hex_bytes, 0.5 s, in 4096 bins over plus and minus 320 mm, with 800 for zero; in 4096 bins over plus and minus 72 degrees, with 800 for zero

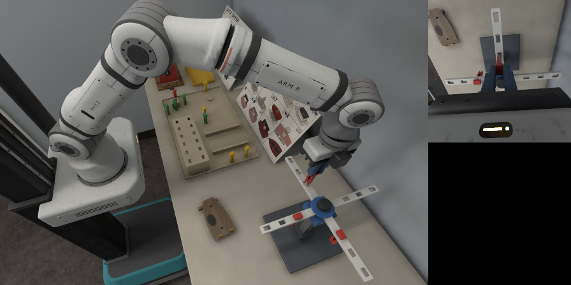R 238 507 306, -1 100 0, 95 1 32, 13. Base. Camera 811, -3 78 62, 100 4 0

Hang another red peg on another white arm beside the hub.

8058078597EF7EE800FFF800800800
